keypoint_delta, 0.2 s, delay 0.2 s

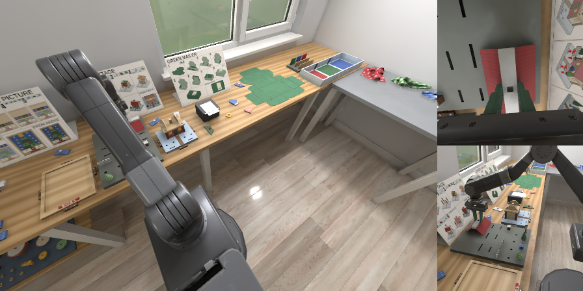R -528 625 650, 0 100 0, -54 0 84, 24. Base. Camera 706, 0 80 60, 100 0 0

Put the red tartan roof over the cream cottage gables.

R543440496496499506504499493 B500500500
